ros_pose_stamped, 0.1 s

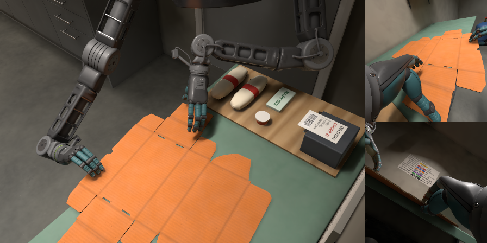R 547 -398 829, 52 77 -37, 20 31 93, 8, tips 15 33 125, 21 56 126, 4 58 126, -12 60 122. L 364 -127 859, 9 -31 -94, -99 -14 -5, 96, tips 15 30 112, 21 -124 113, 4 -124 114, -13 -124 110. Base. Camera 1075 -77 1608, -67 -6 -74, 0 100 -8
right_pose: {position: {x: 0.5467, y: -0.3984, z: 0.8288}, orientation: {x: 0.239, y: 0.792, z: 0.536, w: 0.168}}
right_gripper: {position: 0.0085}
right_thumb: {thumb_x: 0.0152, thumb_y: 0.0334, thumb_z: 0.1248}
right_index: {index_x: 0.0210, index_y: 0.0557, index_z: 0.1261}
right_middle: {middle_x: 0.0040, middle_y: 0.0581, middle_z: 0.1257}
right_ring: {ring_x: -0.0124, ring_y: 0.0603, ring_z: 0.1219}
left_pose: {position: {x: 0.3644, y: -0.1265, z: 0.8588}, orientation: {x: 0.741, y: -0.651, z: 0.141, w: 0.089}}
left_gripper: {position: 0.0960}
left_thumb: {thumb_x: 0.0151, thumb_y: 0.0303, thumb_z: 0.1120}
left_index: {index_x: 0.0209, index_y: -0.1238, index_z: 0.1127}
left_middle: {middle_x: 0.0037, middle_y: -0.1241, middle_z: 0.1135}
left_ring: {ring_x: -0.0125, ring_y: -0.1242, ring_z: 0.1099}
base: {forward: 0.0000, left: 0.0000, turn_left: 0.000}

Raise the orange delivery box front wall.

right_pose: {position: {x: 0.5468, y: -0.3981, z: 0.8288}, orientation: {x: 0.239, y: 0.792, z: 0.535, w: 0.169}}
right_gripper: {position: 0.0014}
right_thumb: {thumb_x: 0.0152, thumb_y: 0.0334, thumb_z: 0.1238}
right_index: {index_x: 0.0210, index_y: 0.0507, index_z: 0.1260}
right_middle: {middle_x: 0.0041, middle_y: 0.0521, middle_z: 0.1247}
right_ring: {ring_x: -0.0124, ring_y: 0.0543, ring_z: 0.1219}
left_pose: {position: {x: 0.3907, y: -0.1184, z: 0.8633}, orientation: {x: 0.712, y: -0.694, z: 0.088, w: 0.067}}
left_thumb: {thumb_x: 0.0153, thumb_y: 0.0308, thumb_z: 0.1120}
left_index: {index_x: 0.0208, index_y: -0.1238, index_z: 0.1127}
left_middle: {middle_x: 0.0038, middle_y: -0.1241, middle_z: 0.1135}
left_ring: {ring_x: -0.0126, ring_y: -0.1243, ring_z: 0.1100}
base: {forward: 0.0001, left: 0.0001, turn_left: 0.000}
